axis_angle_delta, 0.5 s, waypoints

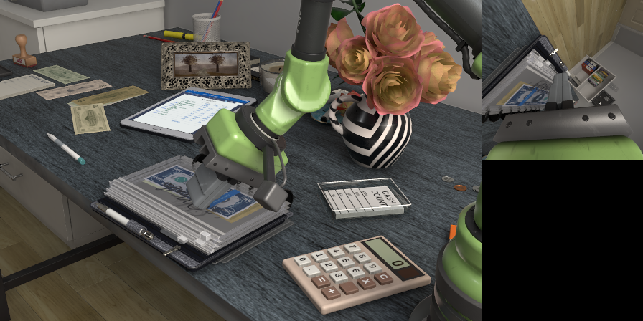R 333 -151 846, 66 7 -75, 57 59 56, 0. Camera 152 491 1199, 18 -89 -42, -98 -20 -1

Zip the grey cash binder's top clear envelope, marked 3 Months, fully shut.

position: 0.2 0.0 5.3; gripper: 8.4
